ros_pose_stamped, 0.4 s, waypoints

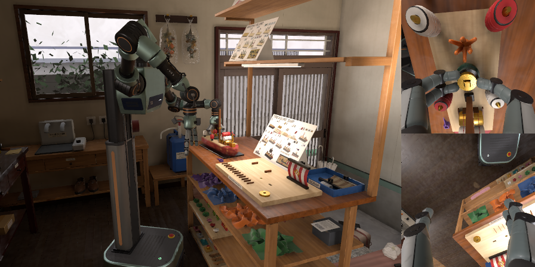R 411 -361 243, 0 0 -100, 0 100 0, 126, tips 0 -75 146, 12 74 147, -12 74 147. L 406 449 94, 0 0 -100, 87 50 0, 26, tips 0 22 129, 12 -21 130, -12 -22 130. Base. Camera 689 -1515 593, -19 95 -24, 98 19 -1
right_pose: {position: {x: 0.4108, y: -0.3608, z: 0.2426}, orientation: {x: 0.000, y: -1.000, z: 0.000, w: 0.001}}
right_gripper: {position: 0.1261}
right_thumb: {thumb_x: 0.0000, thumb_y: -0.0749, thumb_z: 0.1456}
right_index: {index_x: 0.0115, index_y: 0.0736, index_z: 0.1467}
right_middle: {middle_x: -0.0115, middle_y: 0.0737, middle_z: 0.1467}
left_pose: {position: {x: 0.4057, y: 0.4494, z: 0.0939}, orientation: {x: 0.500, y: 0.866, z: -0.001, w: 0.001}}
left_gripper: {position: 0.0260}
left_thumb: {thumb_x: 0.0000, thumb_y: 0.0220, thumb_z: 0.1294}
left_index: {index_x: 0.0115, index_y: -0.0206, index_z: 0.1302}
left_middle: {middle_x: -0.0115, middle_y: -0.0217, middle_z: 0.1304}
base: {forward: 0.0000, left: 0.0000, turn_left: 0.000}

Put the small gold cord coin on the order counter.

right_pose: {position: {x: 0.4106, y: -0.3610, z: 0.2426}, orientation: {x: 0.000, y: -1.000, z: 0.000, w: 0.001}}
left_pose: {position: {x: 0.4057, y: 0.4487, z: 0.1018}, orientation: {x: 0.501, y: 0.866, z: -0.001, w: 0.001}}
left_gripper: {position: 0.0230}
left_thumb: {thumb_x: 0.0000, thumb_y: 0.0206, thumb_z: 0.1291}
left_index: {index_x: 0.0115, index_y: -0.0192, index_z: 0.1298}
left_middle: {middle_x: -0.0115, middle_y: -0.0201, middle_z: 0.1297}
base: {forward: -0.0001, left: -0.0003, turn_left: 0.000}
